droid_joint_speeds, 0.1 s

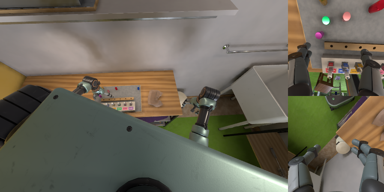R joints 7 -5 95 -5 -102 -72, 453 -206 163, 0 0 -100, 32 95 0, 80, tips 0 -49 146, 12 48 146, -12 48 146. L joints -16 42 85 43 -70 111, 319 490 72, 0 0 -100, 42 -91 0, 126, tips 0 75 146, 12 -72 147, -12 -73 147. Torso joints 923. Base. Head 22 64. Camera 108 24 865, 40 16 -90, 37 -93 0

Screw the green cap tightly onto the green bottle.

[0.01, 0.00, -0.02, -0.01, 0.00, 0.00, 0.36, 0.000, 0.000, 0.000, 0.000, 0.000, 0.000, 0.000, 0.000, 0.000, 0.35, -0.01, -0.39, 0.06, -0.08, -0.37, 0.04, 0.000, -0.092, 0.000, 0.000, 0.106, 0.005, 0.000, 0.104, 0.003, 0.000, 0.000, 0.000, 0.00, 0.00, 0.00]
